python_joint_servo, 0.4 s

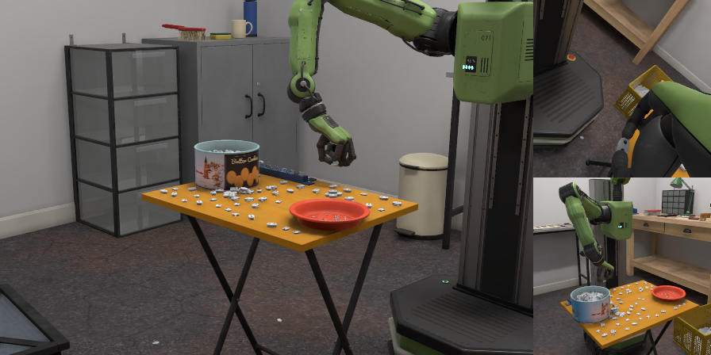R joints -56 139 113 31 45, 353 -252 41, -3 -6 -100, -26 96 -5, 9, tips 18 30 107, 18 63 108, 7 45 63, -10 43 56. Torso joints 459. Base. Camera 1623 956 444, -63 -74 -24, -76 65 1
arm.servo_j([-0.974, 2.433, 1.974, 0.544, 0.793])
arm.gripper.move(0.009)
arm.move_thumb(0.018, 0.030, 0.107)
arm.move_index(0.018, 0.063, 0.108)
arm.move_middle(0.007, 0.045, 0.063)
arm.move_ring(-0.010, 0.043, 0.056)
torso.move(0.459)
base.move(0.000, 0.000, 0.000)

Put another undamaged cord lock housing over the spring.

arm.servo_j([-0.974, 2.434, 1.974, 0.543, 0.794])
arm.gripper.move(0.000)
arm.move_thumb(0.018, 0.034, 0.104)
arm.move_index(0.018, 0.057, 0.105)
arm.move_ring(-0.010, 0.042, 0.057)
base.move(0.000, 0.000, -0.047)
